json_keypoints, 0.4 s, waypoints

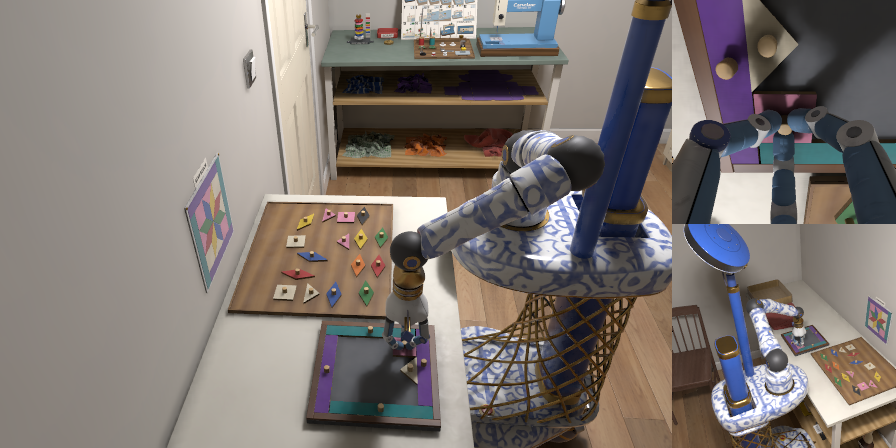R 343 367 834, 0 0 -100, 87 -50 1, 7, tips 0 -11 146, 11 6 146, -10 5 146. Base. Camera 377 1150 1717, 10 -80 -59, -99 -9 -5
{"arm": {"points": [342.0, 366.8, 953.5, 330.9, 373.2, 833.5, 354.2, 359.8, 833.6], "thumb": [0.0, -11.0, 146.2], "index": [10.8, 5.9, 146.3], "middle": [-9.6, 5.3, 146.5]}, "base": [0.0, 0.0, 0.000]}

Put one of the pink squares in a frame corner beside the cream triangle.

{"arm": {"points": [341.3, 366.7, 952.7, 327.4, 374.9, 832.6, 356.5, 358.1, 832.8], "thumb": [0.0, -14.7, 146.6], "index": [14.5, 8.0, 146.8], "middle": [-13.1, 7.5, 146.8]}, "base": [0.0, 0.2, 0.000]}
